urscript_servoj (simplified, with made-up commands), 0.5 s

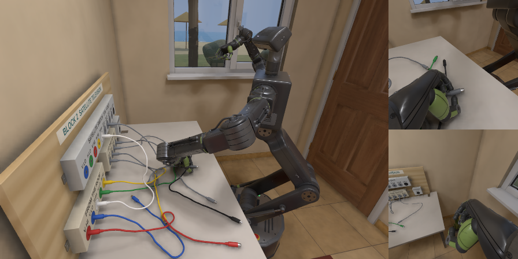R joints 119 80 -60 123 -67 87 -108, 318 -234 407, 4 57 -82, 100 -8 -1, 10, tips 17 29 106, 17 64 108, 6 43 74, -10 40 66, -22 39 60. L joints 87 82 -116 90 139 -73 -71, 292 378 -4, -46 -19 -87, -37 93 -1, 6, tips 18 -32 106, 18 -62 108, 6 -44 73, -10 -40 66, -21 -39 59. Torso joints 374. Base. Camera 56 1074 574, 28 -85 -45, -94 -33 3
right: servoj([2.0788, 1.3939, -1.0530, 2.1523, -1.1631, 1.5266, -1.8879])
right: rq_move(230)
right: set_thumb([0.017, 0.029, 0.106])
right: set_index([0.017, 0.064, 0.108])
right: set_middle([0.006, 0.043, 0.074])
right: set_ring([-0.010, 0.040, 0.066])
right: set_little([-0.022, 0.039, 0.060])
left: servoj([1.5154, 1.4357, -2.0244, 1.5650, 2.4240, -1.2759, -1.2452])
left: rq_move(239)
left: set_thumb([0.018, -0.032, 0.106])
left: set_index([0.018, -0.062, 0.108])
left: set_middle([0.006, -0.044, 0.073])
left: set_ring([-0.010, -0.040, 0.066])
left: set_little([-0.021, -0.039, 0.059])
set_torso([0.374])
set_base([0.000, 0.000, 0.0000])

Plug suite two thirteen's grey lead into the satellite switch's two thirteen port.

right: servoj([2.0792, 1.3911, -1.0533, 2.1513, -1.1641, 1.5273, -1.8863])
right: rq_move(228)
right: set_middle([0.006, 0.044, 0.074])
left: servoj([1.5076, 1.4304, -2.0297, 1.5570, 2.4269, -1.2726, -1.2517])
left: rq_move(249)
left: set_thumb([0.017, -0.032, 0.106])
left: set_index([0.018, -0.059, 0.108])
left: set_middle([0.006, -0.044, 0.074])
set_base([0.000, 0.000, -0.0001])
